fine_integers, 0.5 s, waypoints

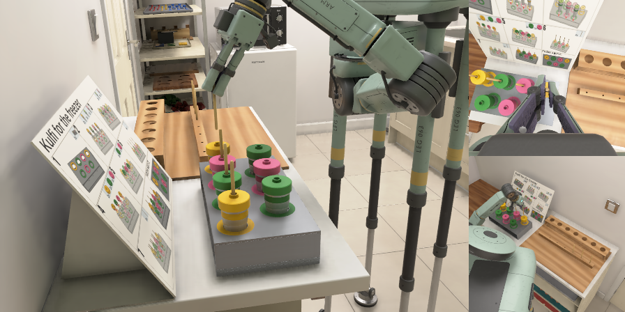R 701 -19 1106, 46 -19 -87, -39 -92 0, 4. Base. Camera 1230 656 1296, -60 -71 -37, -75 66 -4
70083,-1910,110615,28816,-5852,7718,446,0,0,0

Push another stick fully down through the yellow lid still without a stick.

69976,-1969,106458,28820,-5854,7701,1,0,-13,-3
